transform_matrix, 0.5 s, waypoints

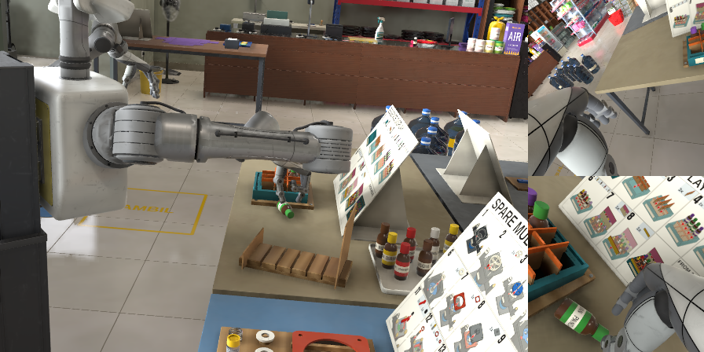R 627 -92 63, 0 0 -100, 94 -34 0, 18, tips 15 27 134, 17 74 136, 6 47 80, -11 43 72. L 454 500 246, 0 0 -100, -100 0 0, 104, tips 9 10 133, 25 -112 135, 7 -113 135, -11 -113 131. Base. Camera -430 -1271 655, 60 74 -32, 79 -61 7
right matrix: 0.340 0.940 0.000 0.627 0.940 -0.340 0.002 -0.092 0.002 -0.001 -1.000 0.063; gripper: 0.018; thumb: 0.015 0.027 0.134; index: 0.017 0.074 0.136; middle: 0.006 0.047 0.080; ring: -0.011 0.043 0.072
left matrix: 0.000 -1.000 -0.002 0.454 -1.000 0.000 -0.002 0.500 0.002 0.002 -1.000 0.246; gripper: 0.104; thumb: 0.009 0.010 0.133; index: 0.025 -0.112 0.135; middle: 0.007 -0.113 0.135; ring: -0.011 -0.113 0.131
base: 0.000 0.000 0.000

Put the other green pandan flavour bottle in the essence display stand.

right matrix: 0.348 0.937 0.000 0.626 0.937 -0.348 0.005 -0.093 0.005 -0.001 -1.000 0.021; thumb: 0.015 0.026 0.135; index: 0.016 0.075 0.136
left matrix: 0.000 -1.000 -0.001 0.453 -1.000 0.000 -0.001 0.500 0.001 0.001 -1.000 0.246
